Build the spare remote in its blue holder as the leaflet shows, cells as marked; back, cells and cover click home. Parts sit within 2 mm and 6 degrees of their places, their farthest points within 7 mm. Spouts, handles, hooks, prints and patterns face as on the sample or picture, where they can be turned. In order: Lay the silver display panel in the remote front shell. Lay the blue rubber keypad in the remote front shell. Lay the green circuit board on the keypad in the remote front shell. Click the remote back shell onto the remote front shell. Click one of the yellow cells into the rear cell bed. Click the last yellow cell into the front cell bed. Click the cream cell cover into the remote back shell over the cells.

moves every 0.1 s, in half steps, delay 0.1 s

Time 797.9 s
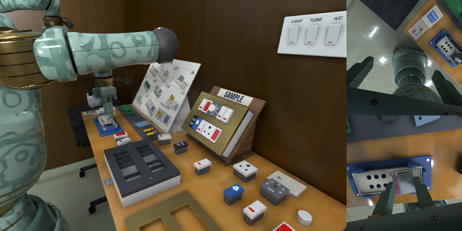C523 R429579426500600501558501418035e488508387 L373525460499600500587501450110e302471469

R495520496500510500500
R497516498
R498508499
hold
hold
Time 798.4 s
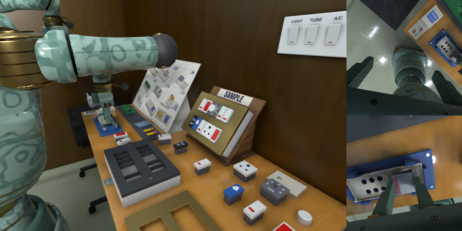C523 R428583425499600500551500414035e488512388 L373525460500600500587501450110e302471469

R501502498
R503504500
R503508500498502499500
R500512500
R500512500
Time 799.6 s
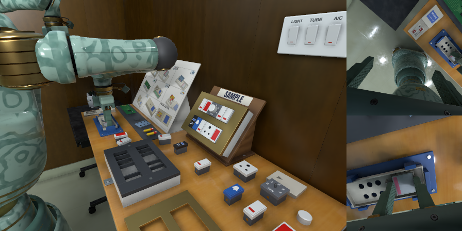C523 R428586425500600499550499413035e487513388 L373525460499600500587501450110e302471469

R498500499
hold
hold
R498498499500500500510
R500498500500500500505
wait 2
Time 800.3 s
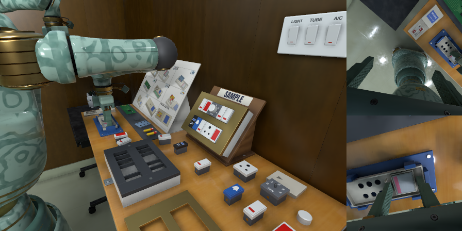C523 R428586425500600499550499413040e487513389 L373525460499600500587501450110e302471469

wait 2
R500492497
R500482497
R503470500500496500500
R506462502500490500526
R510466503500480500500
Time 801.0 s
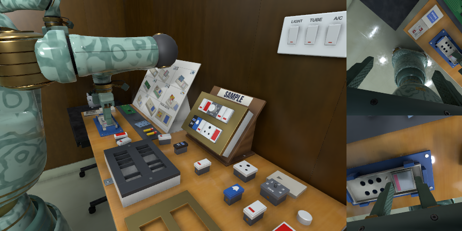C523 R428583425500600499551499414040e488511388 L373525460499600500587501450110e302471469

R516474502501472498500
R523484502500466500500
R525488503500464500500
R525492503500464500500
R524494505500462500500
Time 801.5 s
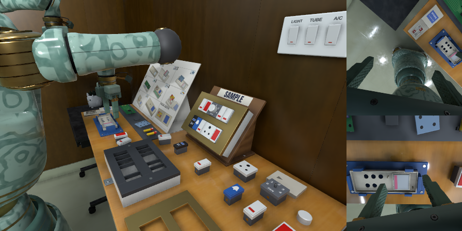C523 R433577426500600500572500430066e490508384 L374525460499600500587501450110e302471469

R526494505501462498500
R526496505501462498500
R526496505500464500500
R525496503500464500500
R525498503500462500500
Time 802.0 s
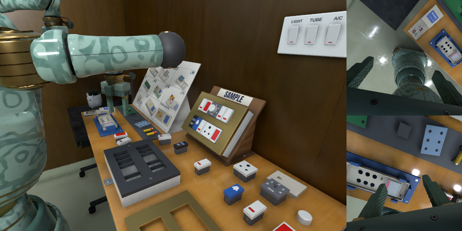C523 R439575427500600500590500457066e493511379 L373525460500600500587500450110e302471469

R526498505501462498500
R526498505501464498500
R526500505500464500500e506518485
R526500505500462500500
R525502503501462498500
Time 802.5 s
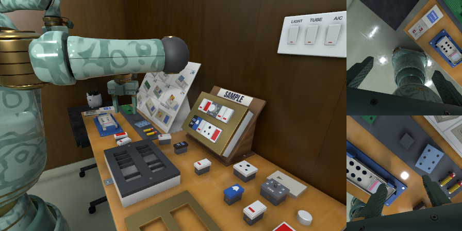C523 R447575429500600500600500494066e495514374 L373525460500600500587500450110e302471469

R525502503501462498500
R525502503500462500500
R526504505500464500500
R526504505500464500500
R525504503501462498500
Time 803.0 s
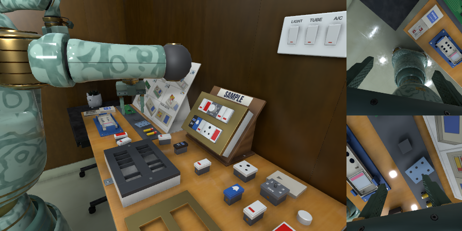C523 R454576430500600501596500529066e496518371 L373525460500600500587500450110e302471469

R525506503501462498500
R525510503500464500500
R522512504500466500500
R518516503500472500500
R512518501501480498500
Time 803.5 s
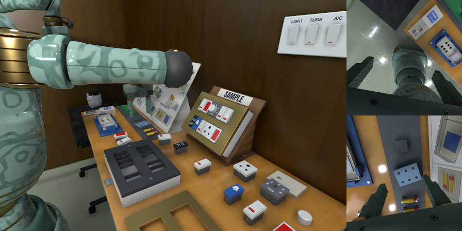C523 R461578431499600500580500560066e497521368 L374525460500600500587501450110e302471469

R507518500501488498500
R503512500
R500506500500498500500
hold
hold
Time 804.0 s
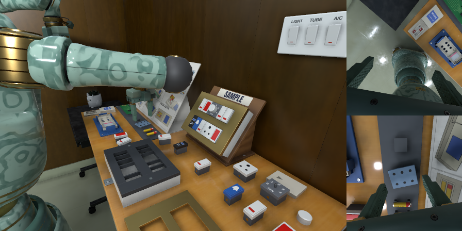C523 R463582432500600501573500568066e496524367 L374525460499600500587501450110e302471469

hold
R497506500
R494516501498502499500
R494528501
R497532500
R498524499
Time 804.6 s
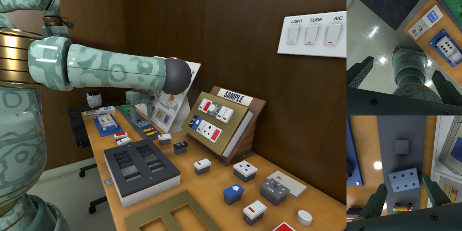C523 R462586432500600500574500568066e496526368 L373525460499600500587501450110e302471469

R500512500
R498506499
hold
hold
R500498500500500500486
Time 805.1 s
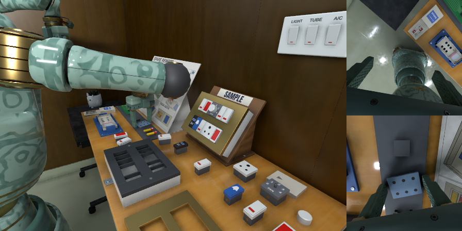C523 R462590432500600500574500567066e495528368 L373525460499600500587501450110e302471469

hold
hold
hold
hold
hold
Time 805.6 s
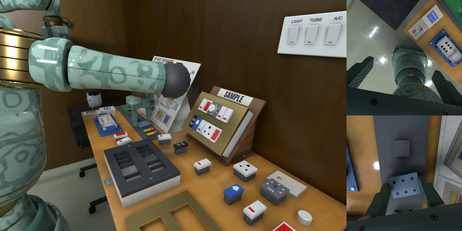C523 R462590432500600500574500567053e495528368 L374525460499600500587501450110e302471469

R500490500
R500480500
R500466497
R498452499
R496446499500496500500
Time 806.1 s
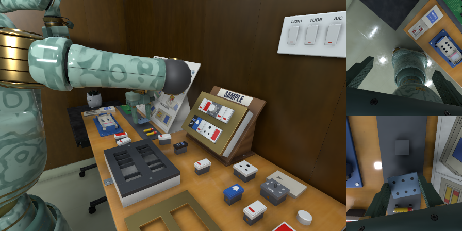C523 R462584432500600500574500567053e496526368 L374525460499600500587501450110e302471469

R487448500500488500500
R479458502500480500500
R472472504500474500500
R464482505500468500500
R461486506500464500500
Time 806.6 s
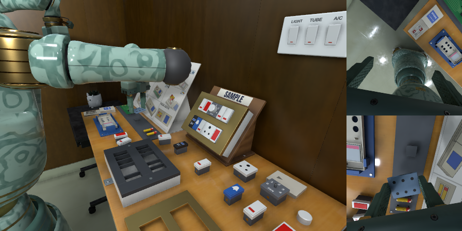C523 R457574433500600500562500579053e496520371 L374525460499600500587501450110e302471469

R458490506500464500500
R458492506500464500500
R459494505500464500500
R459496505500464500500
R458496506500464500500
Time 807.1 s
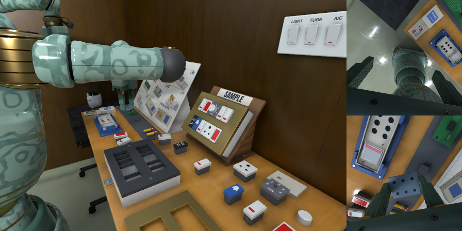C523 R446571434500600500531500595053e493519378 L374525460499600500587501450110e302471469

R458498506500464500500
R458500506500464500500e481516528
R459500505500464500500
R459502505500464500500
R458504506500464500500
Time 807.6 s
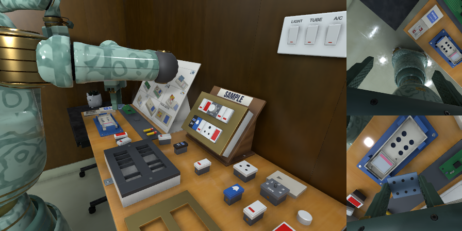C523 R435571436500600500497500600053e488522386 L374525460499600500587501450110e302470469

R458506506500464500500
R459506505502464501500
R461508506502466501500
R464512505500466500500
R468520503500470500500
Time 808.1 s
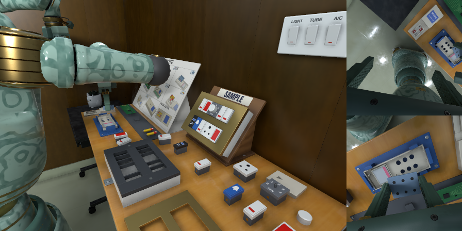C523 R424574438500600500464500593053e482526394 L374525460499600500587501450110e302470469

R475526504500478500500
R486530502500486500500
R493532500
R497526498503498500500
R498518499
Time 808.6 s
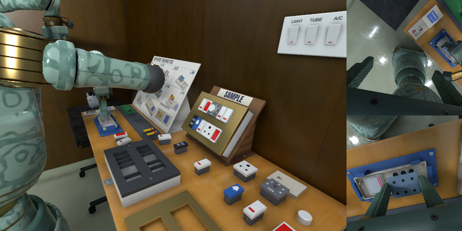C523 R419581439500600500451500587053e478532397 L373525460499600500587501450110e302470469

R500508500500500500500e497516498
R500502500e498510499
hold
hold
R500502500
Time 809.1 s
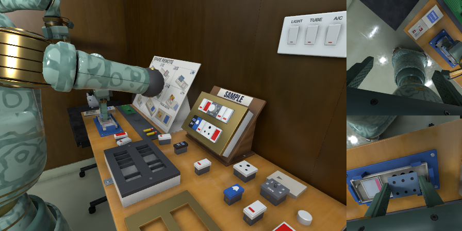C523 R419583439500600500450500587053e477535396 L373525460499600500587501450110e302471469

R500506500
R498512499499498502500
R500516497
R501514498
R500510500
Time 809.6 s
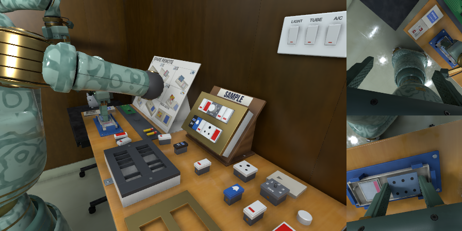C523 R419586439499600500450500586053e477538396 L373525460500600500587501450110e302471469

hold
hold
hold
R500500500498500499508
hold
R498498499
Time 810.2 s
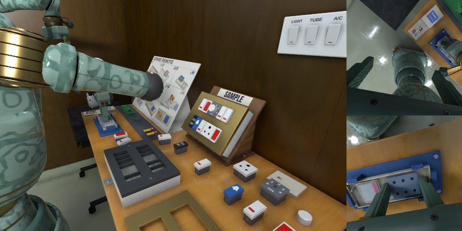C523 R419587439500600499450501586061e477538396 L373525460499600500587501450110e302471469

hold
hold
hold
R501490498
R501480498
R500466503502504501500
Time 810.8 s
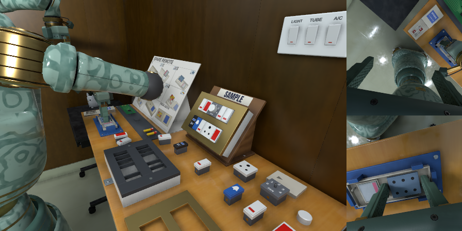C523 R419587439500600499450501586061e477538396 L373525460499600500587501450110e302471469

R502460507500510500500
R506462515500520500500
R509472522500528500500
R511480526500534500500
R513486530500538500500
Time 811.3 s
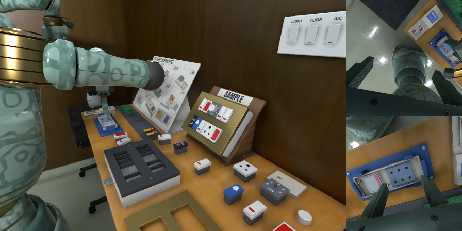C523 R421578442500600500462500592061e478530398 L373525460499600500587501450110e302471469

R515490531500538500500
R515492531500538500500
R513494530500538500500e494494508
R513494532503538500500
R513496532503538500500
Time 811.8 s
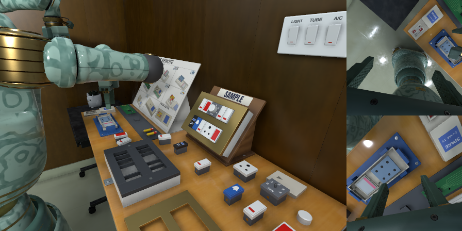C523 R424575449499600499494501600061e476525401 L373525460499600500587501450110e302471469

R515498531500538500500
R515498531500538500500
R513498532500540500500
R513500532500540500500
R515502531500538500500
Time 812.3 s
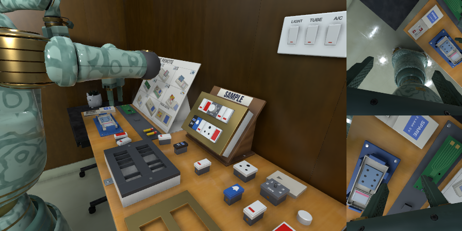C523 R428575459500600500533501594061e474522403 L374525460499600500587501450110e302471469

R515502531501538498500
R513502532503538500500
R513504532502538501500
R515506531500538500500
R513508530501538498500
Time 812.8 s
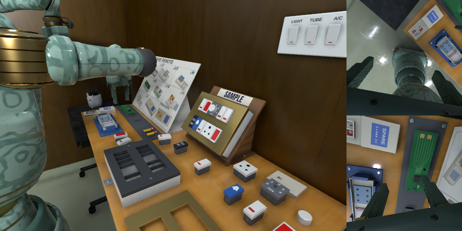C523 R432576467500600500562500578061e470521407 L373525460499600500587501450110e302471469

R513510527501536498500
R512514524500532500500
R508518519500526500500
R504518511500514500500
R502512504501506498500
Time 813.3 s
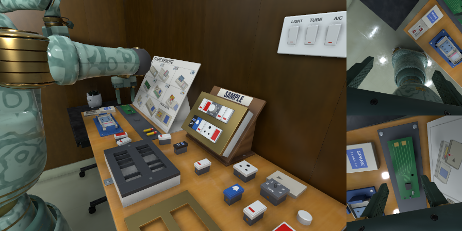C523 R436580475500600499585500552061e466521410 L374525460499600500587501450110e302471469

hold
R498500499
R500500500502500501500
hold
hold
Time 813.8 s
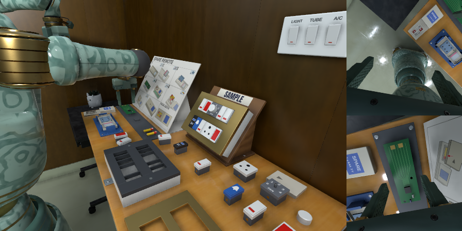C523 R436581476500600500587500550061e465522410 L373525460500600500587501450110e302471469

R498508499
R498518499
R500528500
R500532500498498499500
R500526500
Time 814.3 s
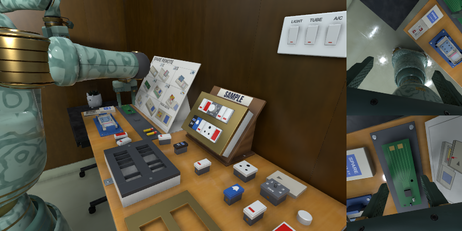C523 R436585476500600500587500550061e465525410 L373525460499600500587501450110e302471469

R500516500500500500500
hold
hold
R498498499500500500483
hold
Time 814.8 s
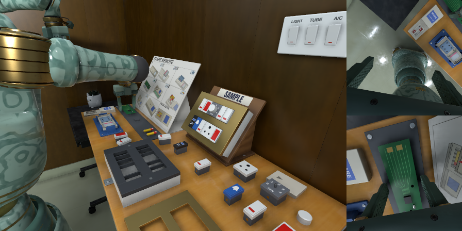C523 R436589476500600500586500550061e464527410 L374525460499600500587501450110e302471469

hold
hold
hold
R500498500500500500494
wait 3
R501490498
R500480497
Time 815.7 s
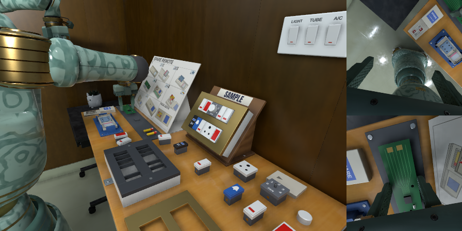C523 R436589477500600499586500550048e464527410 L373525460499600500587501450110e302471469

R498464493
R495452486
R489450467
R485454444
R478468422
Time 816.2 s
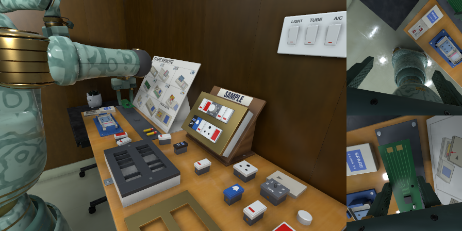C523 R435581474500600500586500550048e467521409 L373525460500600500587500450110e302471469

R473480405
R471492399
R469502397
R471512401
R474522408e524514471
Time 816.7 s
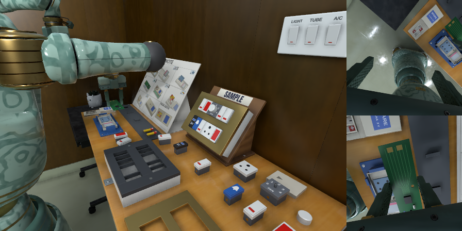C523 R428575449500600500586499550048e479516399 L373525460500600500587500450110e302471469

R478530429499500502500
R485534454
R492528477
R497518490
hold
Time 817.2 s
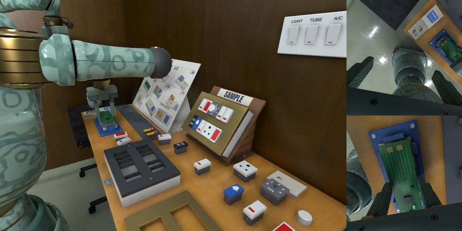C523 R423582433500600500586500550048e483521393 L373525460500600500587500450110e302471469

R498502499
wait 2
R500500500
R502502501
R502506501
R500508500503500500500
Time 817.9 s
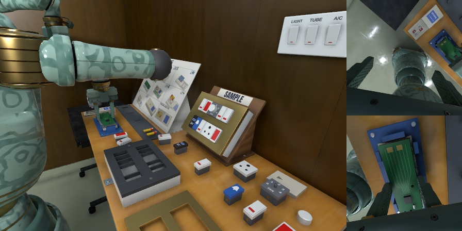C523 R423584433500600500586500550048e483522393 L373525460499600500587501450110e302471469

R500508500
hold
R500502497
hold
hold
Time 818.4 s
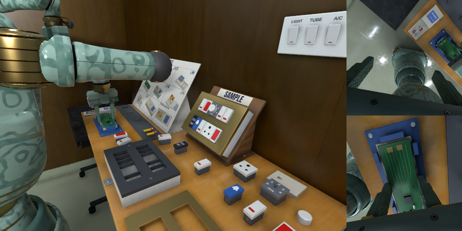C523 R423585433500600501586500550048e483523393 L373525460499600500587501450110e302471469

hold
R500498500500500500510
R500498500500500500507
hold
hold
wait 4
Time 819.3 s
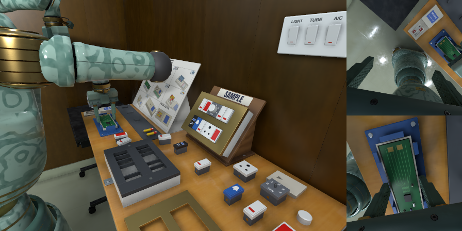C523 R423585433500600501586500550055e483523393 L373525460499600500587501450110e302471469

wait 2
R500492500
R499484502
R496472509
R492464521500500500526
R485462541
R479466562500502500500
